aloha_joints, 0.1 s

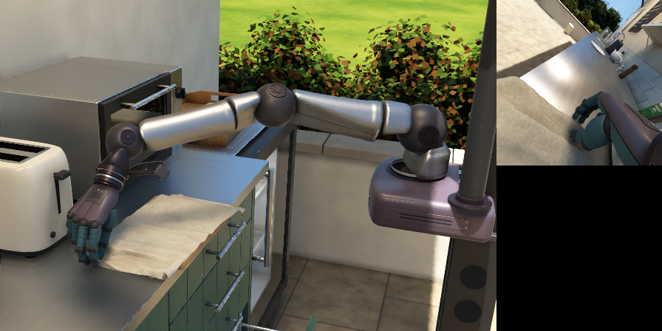R joints -20 82 60 29 -26 52 -58, 630 504 927, 6 10 -99, 2 99 10, 17, tips 15 31 124, 24 64 125, 6 63 125, -10 41 65, -21 40 59. Torso joints 700. Camera 30 1467 1535, 27 -90 -35, -95 -30 3
[-0.354, 1.428, 1.045, 0.512, -0.459, 0.916, -1.007, 0.18, 0.015, 0.031, 0.124, 0.024, 0.064, 0.125, 0.006, 0.063, 0.125, -0.010, 0.041, 0.065, -0.021, 0.040, 0.059, 0.700]

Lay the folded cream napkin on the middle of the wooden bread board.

[-0.366, 1.433, 1.045, 0.492, -0.458, 0.922, -1.008, 0.39, 0.015, 0.017, 0.124, 0.024, 0.070, 0.125, 0.006, 0.071, 0.125, -0.010, 0.040, 0.066, -0.021, 0.039, 0.060, 0.700]
